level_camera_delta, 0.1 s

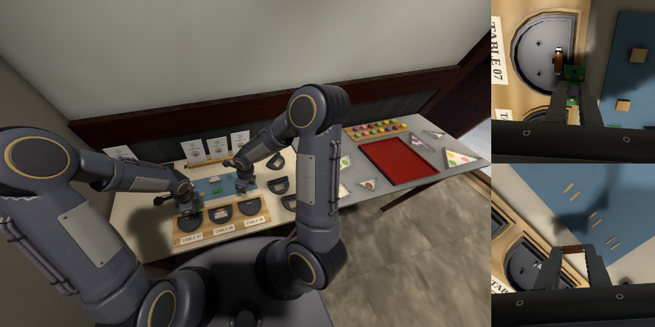R -2 681 370, 0 100 0, 35 0 94, 27. L -224 678 269, 0 100 0, -26 0 97, 13. Base. Camera 727, 0 80 60, 100 0 0

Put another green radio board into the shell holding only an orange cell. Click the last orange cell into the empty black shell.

R507498478500539500473 L492500462500500500496 B500500500
